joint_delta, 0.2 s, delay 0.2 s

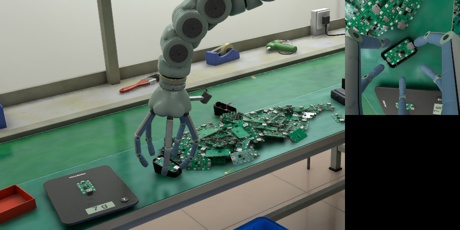R joints -59 33 1 2 -7 21 -50, 424 561 40, 19 8 -98, -36 93 1, 78, tips 0 -46 192, 43 -14 192, 27 36 192, -27 36 192, -43 -14 192. Torso joints 230. Camera -466 1131 549, 77 -53 -35, -58 -81 -8

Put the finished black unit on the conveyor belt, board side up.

R512511491492494499507501t500500499i500500500m501500500r499500500l500500500
